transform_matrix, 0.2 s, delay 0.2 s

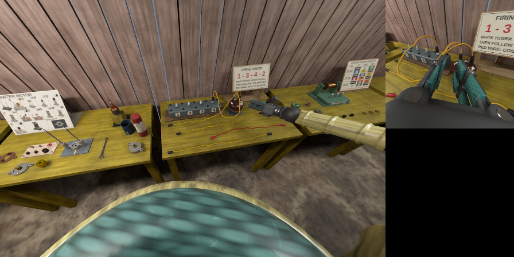R 860 -279 992, 62 74 -27, 65 -68 -34, 26. Base. Camera 126 11 1548, 63 10 -77, 16 -99 0
matrix: 0.431 0.652 0.624 0.860 -0.040 -0.676 0.735 -0.279 0.902 -0.342 -0.265 0.992; gripper: 0.026
base: 0.000 0.000 0.000

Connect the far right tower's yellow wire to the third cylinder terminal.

matrix: 0.607 0.407 0.683 0.803 -0.139 -0.791 0.595 -0.204 0.782 -0.457 -0.424 1.005
